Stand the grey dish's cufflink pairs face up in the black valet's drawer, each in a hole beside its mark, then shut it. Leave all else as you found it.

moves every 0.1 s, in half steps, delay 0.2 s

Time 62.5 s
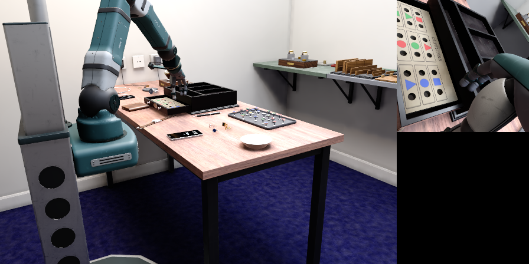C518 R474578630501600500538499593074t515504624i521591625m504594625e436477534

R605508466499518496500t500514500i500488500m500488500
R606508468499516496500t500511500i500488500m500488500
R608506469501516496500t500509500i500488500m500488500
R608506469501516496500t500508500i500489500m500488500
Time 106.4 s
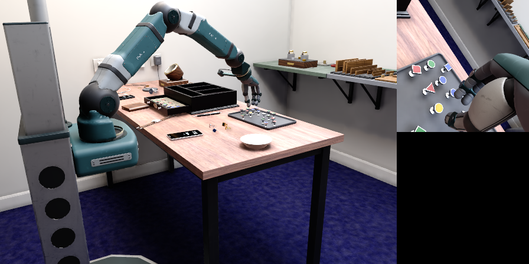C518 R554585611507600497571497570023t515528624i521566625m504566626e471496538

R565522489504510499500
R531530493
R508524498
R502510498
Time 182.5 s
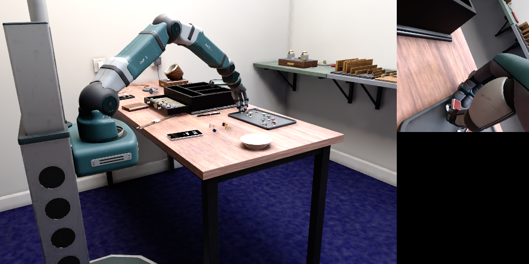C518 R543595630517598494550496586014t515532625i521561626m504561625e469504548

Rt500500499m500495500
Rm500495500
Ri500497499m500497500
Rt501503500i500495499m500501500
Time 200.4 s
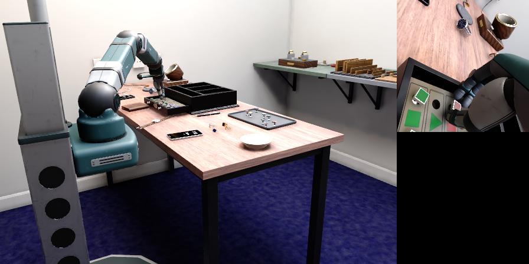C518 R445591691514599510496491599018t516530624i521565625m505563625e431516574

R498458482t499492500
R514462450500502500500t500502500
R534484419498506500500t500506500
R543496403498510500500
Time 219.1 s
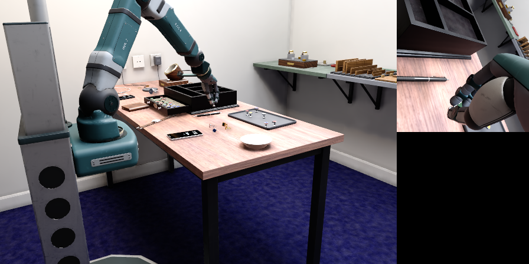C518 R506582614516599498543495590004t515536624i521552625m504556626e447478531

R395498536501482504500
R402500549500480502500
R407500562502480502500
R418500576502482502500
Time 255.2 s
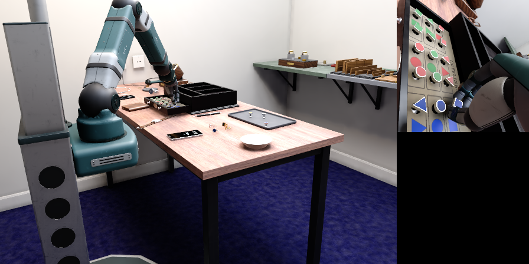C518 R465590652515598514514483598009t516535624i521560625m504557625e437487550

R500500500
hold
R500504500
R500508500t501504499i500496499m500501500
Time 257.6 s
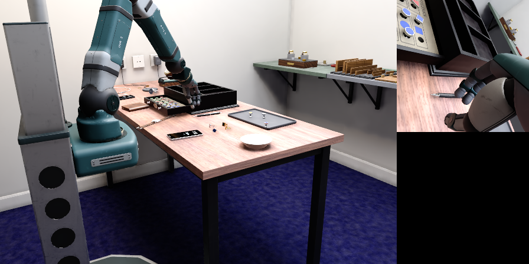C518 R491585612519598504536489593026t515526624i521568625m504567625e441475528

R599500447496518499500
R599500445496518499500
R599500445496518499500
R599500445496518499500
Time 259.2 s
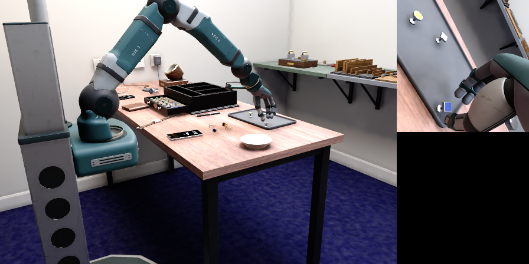C518 R560590574517598486571498571026t515526624i521568625m504567625e470488524

R502512502
R503522504
R503524504
R500518502
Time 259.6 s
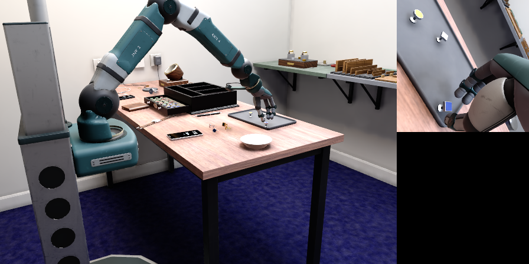C518 R560591574517597486571498571026t515526624i521568625m504567625e471488524

R500510500
hold
hold
R500500500t500504500i500496500m500496500
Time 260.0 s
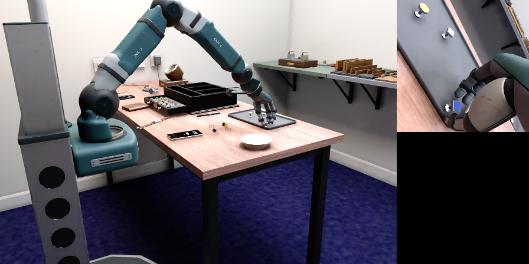C518 R560595575517598486571498571026t515526624i521568625m504567625e473490525

hold
Ri500495500m500496500
Rt500503500i500495500m500496500
Rt500503500i500495500m500496500
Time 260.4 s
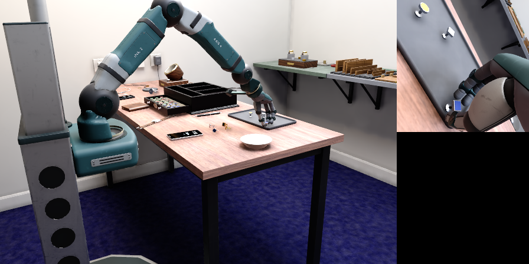C518 R560596575517598486571498571020t516530624i521564625m504564625e473490525

Ri500495500m500496500
Rt500503500i500495500m500496500
Rt499499500i501500500m500496500
Rm500495500
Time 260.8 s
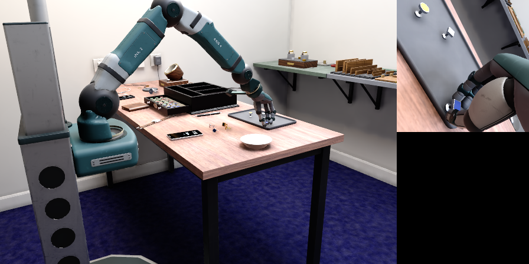C518 R560596575517598486571498571013t516532624i521559626m504559625e473490525

Ri500501499m500495500
Rm500495500
Rt500502500i499498500m500501500
Rt500503500i500497500m500502500
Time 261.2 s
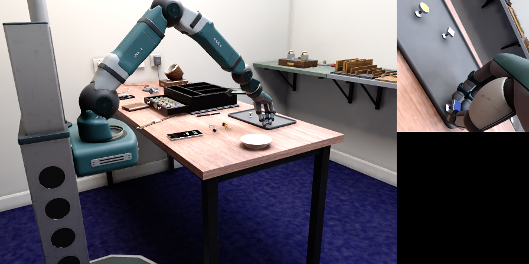C518 R560596575517598486571498571011t515531624i521560625m504554625e473490525

Rt500505500i500496500m500498500
Rt500502500i500499500m500499500
Rt501503499i500499499
hold
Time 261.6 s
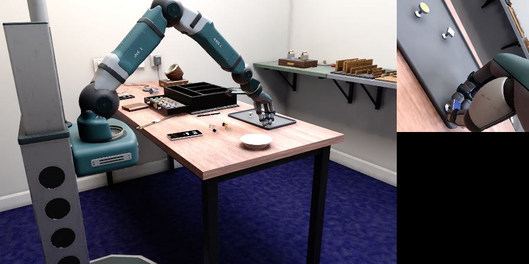C518 R560596575517598486571498571009t515532625i521558626m504553625e473490525

R500496500t501504499i500497499
R500474500t501505498i500495498m500499499
R496448503
R480436510500496500500t500506499i499495499m500498500
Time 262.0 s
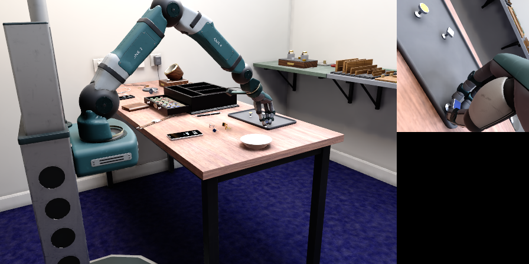C518 R560595575517598486571498571008t515533624i521559625m504553625e473490525

R460438523500492500500i499495499m500499500
R436462538500488500500
R418486548500484500500i500494498m500499499
R409500554500480498500
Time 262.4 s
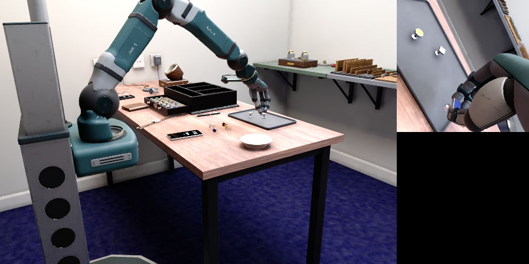C518 R554582578518597487568498573007t515534624i521558626m504552625e466484523

R407500556500480498500
R407500556500480500500t502506498m500499500
R407500556500478500500
R407502556500478500500
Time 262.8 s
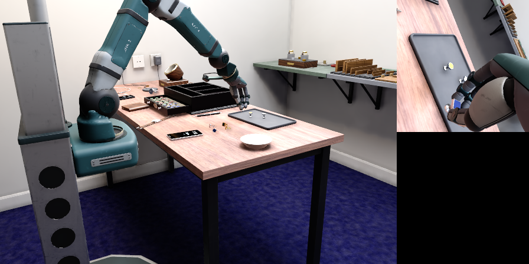C518 R536582589521597489557497582006t514534624i522558625m504551624e457479524

R407500556500478500500
R407500556500478500500
R405500556500478500500
R405500556500476500500
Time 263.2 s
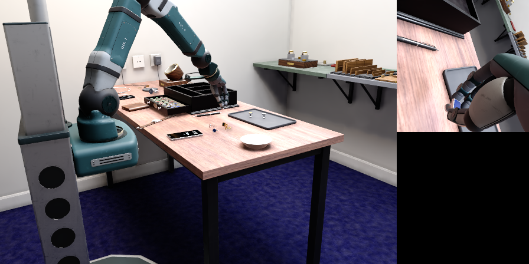C518 R517582601523597492543497590006t515534624i522558625m504551624e449477526

R405500554500476500500
R405500554502476500500
R405500556502476500500
R408500560500476500500
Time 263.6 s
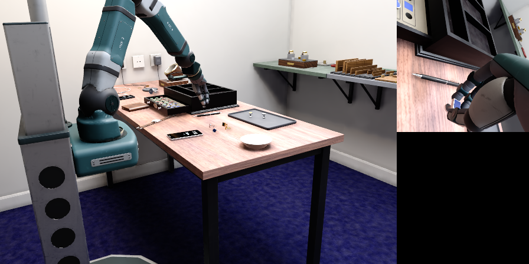C518 R497582612525597496526497596006t515534624i522558625m504551624e443476528

R413500565500478500500
R423500573502480500500
R433502581502480500500
R450508582500484500500
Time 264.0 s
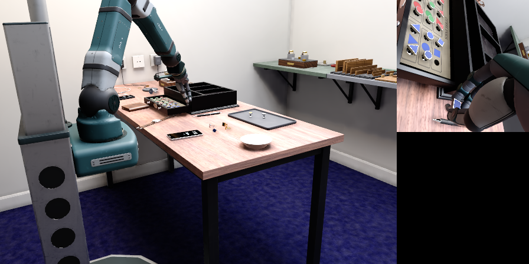C518 R479582626527596501510496599006t515534624i522558625m504551624e438476532

R466516574500488500500
R486524550
R501528522
R503520505
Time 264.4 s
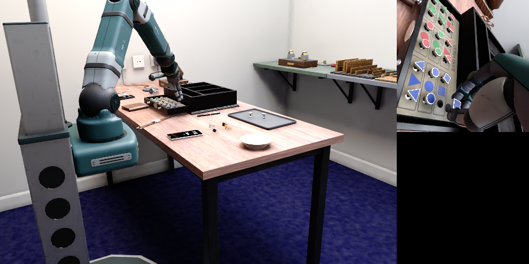C518 R471584642527596503499497600006t515534624i522558625m504551624e437482542

R502508502
R500502500502500500500
R500500500
hold
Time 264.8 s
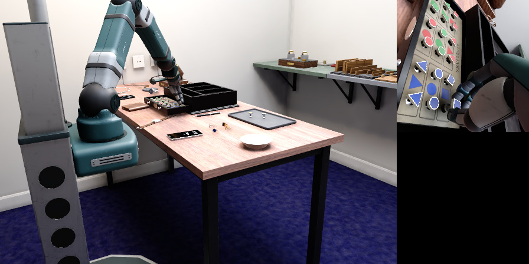C518 R471588643527596504499496600006t515534624i522558625m504551624e438484546

hold
R500504498
R498508498
R498510498
R500508500
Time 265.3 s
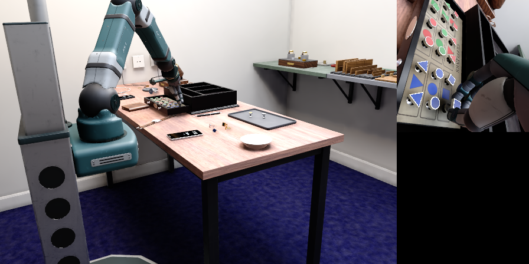C518 R471588643527596504499496600006t515534624i522558625m504551624e438484546

R500506500
hold
hold
hold
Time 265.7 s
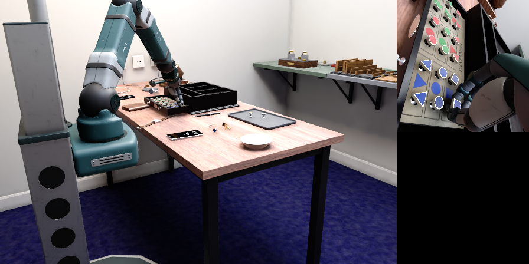C518 R471590643527596504499496600006t515534624i522558625m504551624e438485547

R500504500
R500508500t501504499i499495499
Rt500501500i500498500
Rt500499500i500501500m500501500
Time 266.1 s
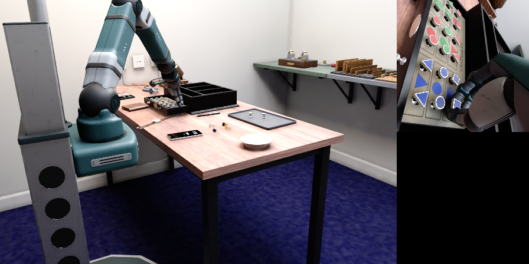C518 R471591643527596504499496600006t515534624i522558625m504551624e438485547

Rt500497500i500504500m500504500
Rt500495500i500506500m500506500
Rt500495500i500507500m500511501
Rt500499500i500506500m500510501
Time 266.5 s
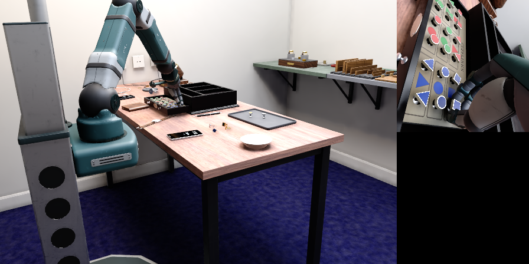C518 R471591643527596504499496600010t515531624i521559625m504553624e438485547

hold
R500496498t500502500i500503500
R491476496
R478458492503500504500i500499500
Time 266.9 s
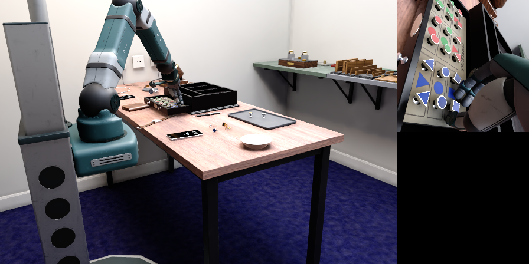C518 R471591643527596504499496600021t515529624i521566625m504563625e438485547

R449470488512504508500i500497500
R421492486519506514500
R407506483522506518500
R405508483523506520500
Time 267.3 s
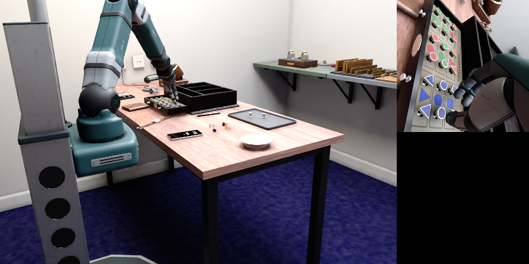C518 R463585642524597509501490599020t515529624i521565625m504564625e436482543

R407508483521504520500
R413508485519504521500
R430506488516502517500
R449504492511500512500
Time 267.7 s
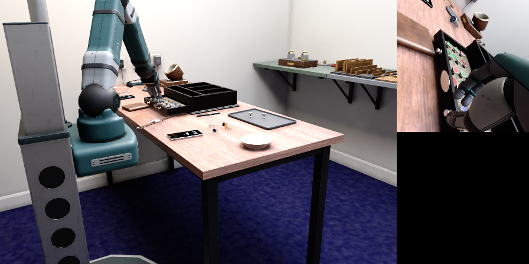C518 R443587639511596524508475596019t515530624i521564625m504564625e429478539

R473502495506500507500
hold
R498500500
hold
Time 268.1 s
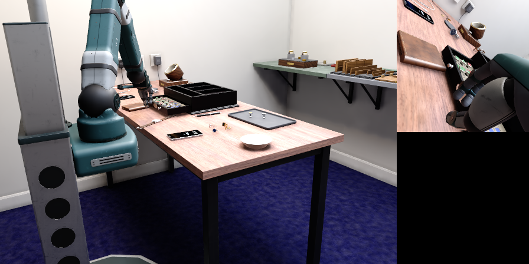C518 R434588637504595531511469594019t515530624i521564625m504564625e426478539

Rt501500500i500501500
Rt515506500i500511502m500505502
Rt538523492i502538498m500529505
Rt548541477i504561486m500560498
Rt536553462i505563472m500572482
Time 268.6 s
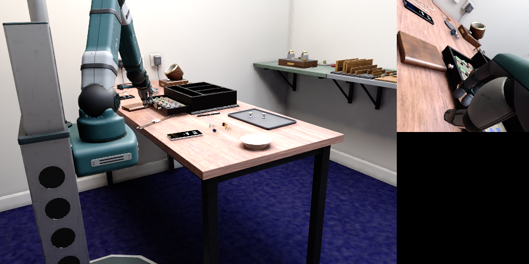C518 R434588638504595531511469594022t524532625i521571627m504567627e426478539

Rt505555456i503537478m501558473
Rt492537469i501517486
Rt491516487i500507493m500508493
Rt495502500i501500500m500490508
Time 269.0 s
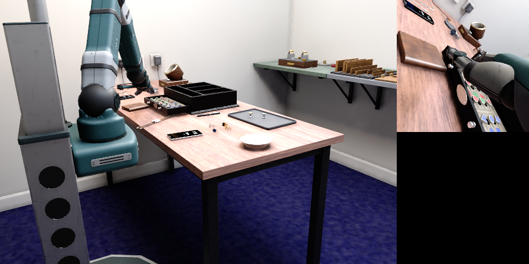C518 R434588638504595531511469594033t567593581i526637603m504646610e426478539

Rt495492511i502492507m500448522
Rt488485516i502478517m501404498
Rt479481516i502474518m501407456
Rt480485509m500444442
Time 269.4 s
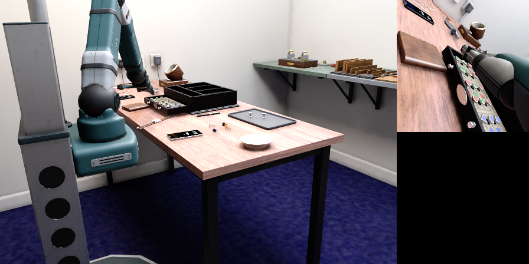C518 R434588638504595531511469594014t557597582i528635605m505616625e426478539

Rt486491503m500485461
Rt493496501i500495502
Rt498497501m500500493
R500504500t499498500m500501495
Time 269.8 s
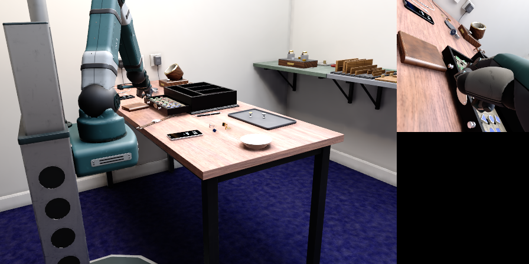C518 R434588638504595531511469594000t534580594i529612620m505539570e426478539

R502524502
R507546505500502500500
R517552511500504500500
R523544514500504500500
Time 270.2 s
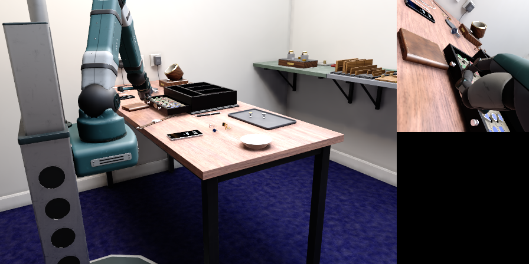C518 R434591638504595531511469594000t533578594i529610621m505540564e427479540

R530524516500506500500
R535508519500506500500
R542500524500508500500
R553500530500508500500
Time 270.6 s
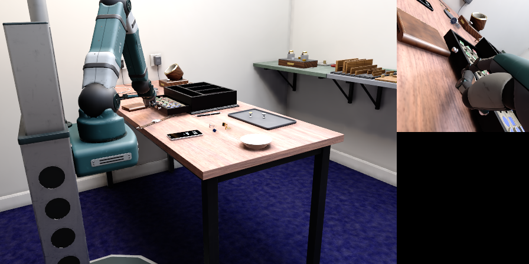C518 R439599641504595530514469594000t533578594i530609621m505540564e429484548

R560502534500510500500
R560500534500510500500i497503499
R560500533500510500500
R561500530500510500500i496504499
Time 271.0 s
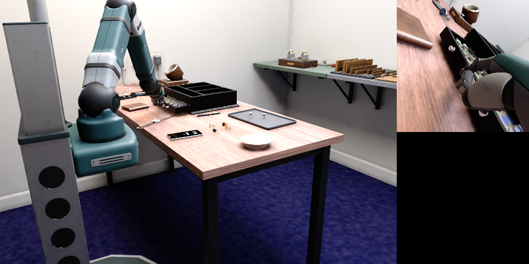C518 R449599647506595530519469593000t533578594i531607622m505540564e432487551

R557500527500508500500i496504499
R550500524500508500500i495504499
R541498518i496504499
R529498512500504500500i496504499
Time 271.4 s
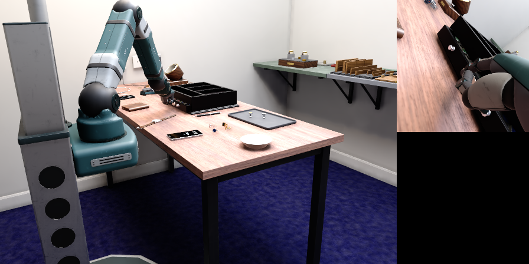C518 R460599654508595530524469592000t533578594i530608622m505540564e437491554

R519498504
Ri497504498
hold
hold
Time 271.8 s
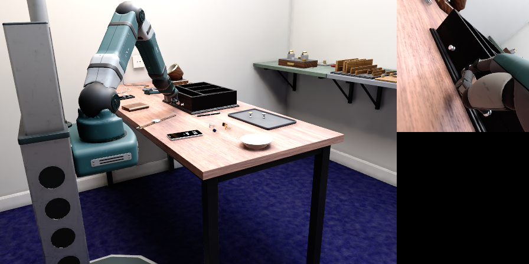C518 R463599656509595529526469592000t533578594i529609622m505540564e438493556

R486492491500500502500i497505498
R458486482498494502500
R427482481492488502500i500501500
R406482489484484503500i502497501
R394482493480482504500
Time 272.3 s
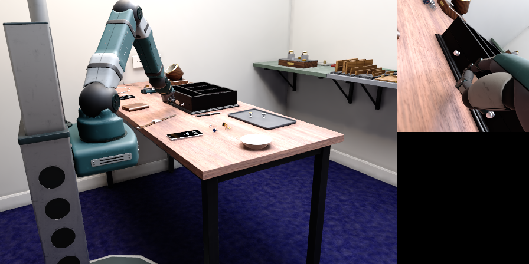C518 R457597654507596529523470593000t533578594i526613620m505540564e437491554

R389480495478482504500i502497501
R386480493478480504500
R386482493478480503500
R387482495478480501500
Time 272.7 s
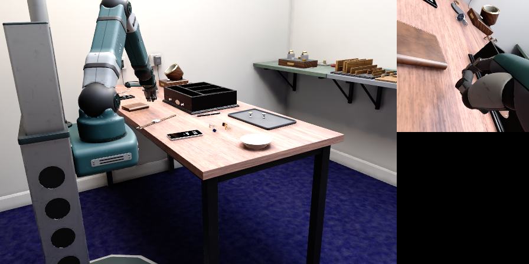C518 R435593652502599515511485598000t533578594i528610621m505540564e429486551

R387484495478480501500
R392492494480480500500
R405504495484484499500
R438524497490490500500
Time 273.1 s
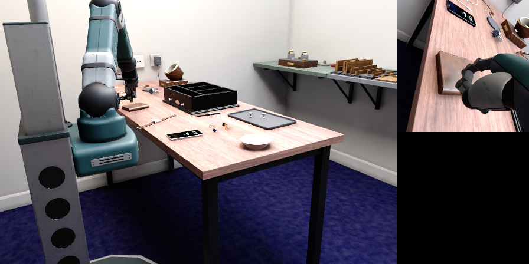C518 R411590650500600499495501600000t533578594i529610621m505540564e420485550

R471540498
R496538503
R511526506500502500500
R525512511500504500500
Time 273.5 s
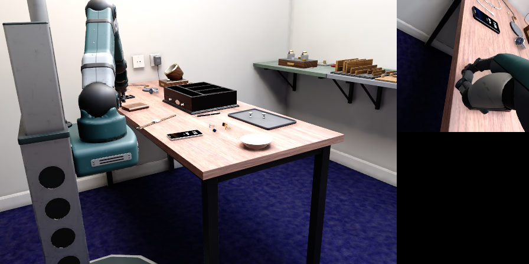C518 R401596649501600493489507599000t533578594i529610621m505540564e415489553

R535504513500506500500
R540500516500508500500
R540500516502508500500
R541500518502508500500
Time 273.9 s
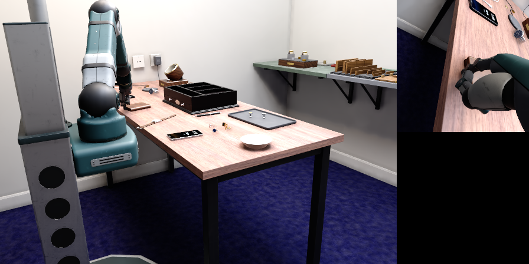C518 R407598652501600492493508599000t533578594i529609621m505540564e417491556

R538498515500508500500
R526482509
R513462501
R506436489
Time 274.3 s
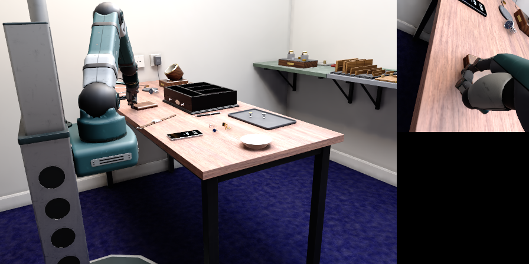C518 R414598655500600493498507600000t533578594i529609621m505540564e420493558

R505418476
R508406470500502500500
R508406470
R507426474
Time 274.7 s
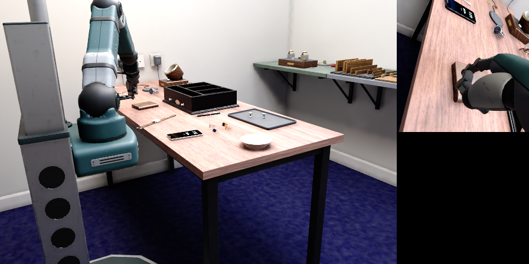C518 R416583652500600493498507600000t533578594i529609621m505540564e421487551

R505448483
R502472491
hold
hold
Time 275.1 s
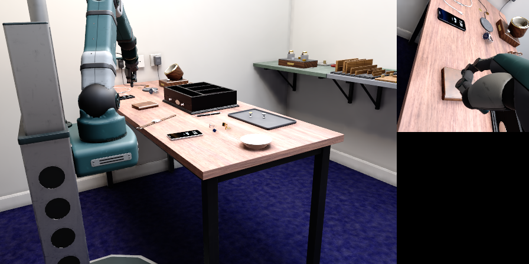C518 R417569647500600493499507600000t533578594i529609621m505540564e421479541

hold
hold
hold
hold
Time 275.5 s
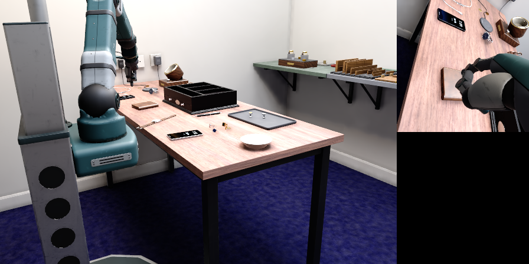C518 R417568647500600493499507600000t533578594i529609621m505540564e421479541

hold
hold
hold
hold
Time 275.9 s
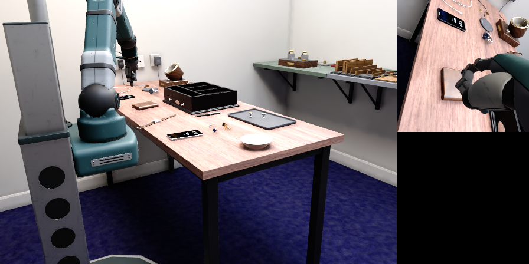C518 R417568647500600493499507600000t533578594i529609621m505540564e421479541

done
